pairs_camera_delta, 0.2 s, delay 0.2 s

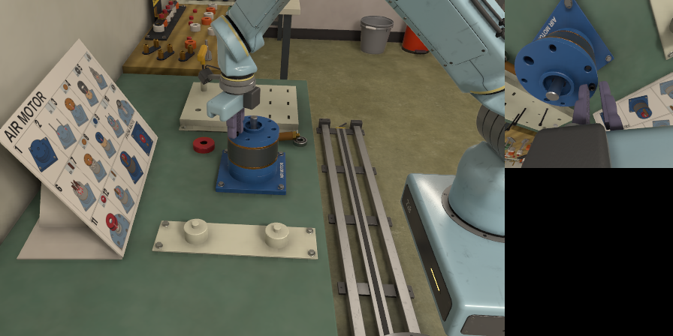R -31 -83 910, -2 81 58, -51 49 -71, 15. Base. Camera 574, 2 -81 -58

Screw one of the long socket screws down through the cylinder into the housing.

position x=-4 y=-1 z=+2 rotation rx=+0.9 ry=-35.9 rz=-25.6 | base forward=+0 left=+0 turn_left=+0.0
